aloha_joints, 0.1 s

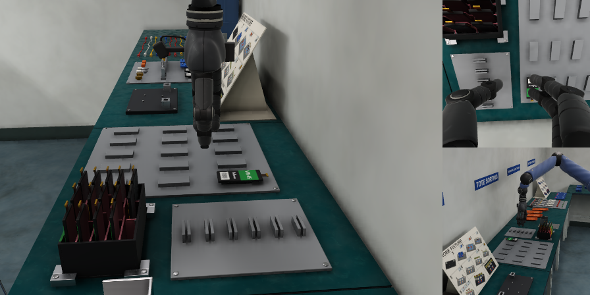R joints 126 44 -127 113 -70 19 80, 710 -290 144, 0 2 -100, 28 96 2, 51, tips 0 -38 177, 15 36 178, -15 36 178. Torso joints 593. Camera 536 -1006 416, 25 89 -39, 96 -27 0
[2.192, 0.767, -2.212, 1.969, -1.221, 0.335, 1.405, 0.34, 0.000, -0.038, 0.177, 0.015, 0.036, 0.178, -0.015, 0.036, 0.178, 0.593]

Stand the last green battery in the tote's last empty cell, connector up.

[2.128, 0.698, -2.215, 1.874, -1.172, 0.314, 1.340, 0.34, 0.000, -0.039, 0.177, 0.015, 0.036, 0.178, -0.015, 0.036, 0.178, 0.593]
